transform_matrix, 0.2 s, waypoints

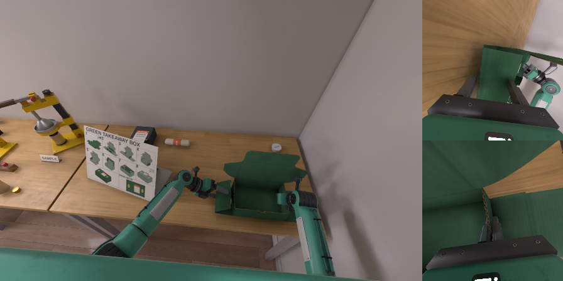R 520 -313 899, 41 5 -91, -1 -100 -6, 3. L 507 -13 933, -1 -83 -56, 0 -56 83, 70. Base. Camera 132 6 1731, 67 5 -74, 7 -100 0
right matrix: 0.911 -0.006 0.413 0.520 -0.029 -0.998 0.049 -0.313 0.412 -0.057 -0.910 0.899; gripper: 0.003
left matrix: 1.000 -0.002 -0.011 0.507 -0.010 -0.562 -0.827 -0.013 -0.004 0.827 -0.562 0.933; gripper: 0.070
base: 0.000 0.000 0.000

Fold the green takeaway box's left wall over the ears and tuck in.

right matrix: 0.907 -0.006 0.421 0.519 -0.018 -0.999 0.026 -0.312 0.421 -0.032 -0.907 0.895; gripper: 0.000
left matrix: 1.000 -0.001 -0.012 0.507 -0.010 -0.573 -0.820 -0.019 -0.007 0.820 -0.573 0.943
